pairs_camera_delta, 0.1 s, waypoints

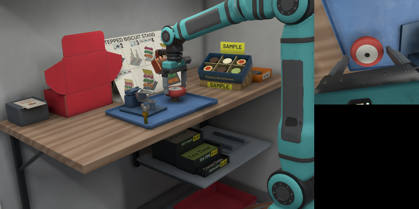R 77 -70 1584, 4 95 30, -65 26 -72, 110. Camera 474, -4 -95 -30

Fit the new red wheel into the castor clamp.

position x=+0 y=+10 z=+3 rotation rx=+0.5 ry=+0.2 rz=+0.3
